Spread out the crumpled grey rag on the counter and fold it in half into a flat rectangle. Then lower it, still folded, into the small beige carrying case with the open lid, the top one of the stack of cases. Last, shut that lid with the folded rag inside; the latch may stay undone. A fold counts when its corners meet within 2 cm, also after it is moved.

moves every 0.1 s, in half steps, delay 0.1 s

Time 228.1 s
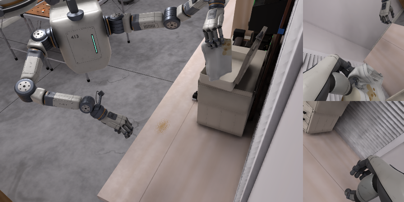C544 R449727440514599497597486482035t515521625i521572625m504572625r487573622l472575609e354664450 L556642482528594481555500583000t518452621i522438626m504443624r487446622l473444609e513635532

hold
L500500500
hold
hold
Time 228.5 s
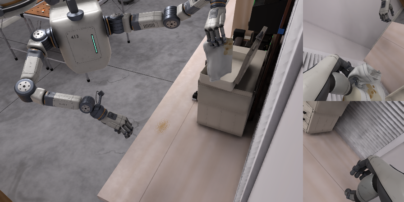C544 R449727440514599497597486482035t515521625i521572625m504572625r487573622l472575609e354664450 L557642482529594481555500583000t518452621i522438626m504443624r487446622l473444609e513634532

hold
hold
hold
hold
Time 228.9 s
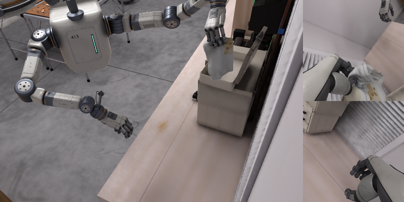C544 R449727440514599497597486482035t515521625i521572625m504572625r487573622l472575609e354664450 L557642482529594481555500584000t518452621i522438626m504443624r487446622l473444609e513635532

hold
hold
hold
hold
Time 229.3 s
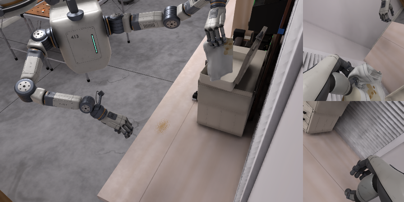C544 R449727440514599497597486482035t515521625i521572625m504572625r487573622l472575609e354664450 L557642482529594481555500584000t518452621i522438626m504443624r487446622l473444609e513635532

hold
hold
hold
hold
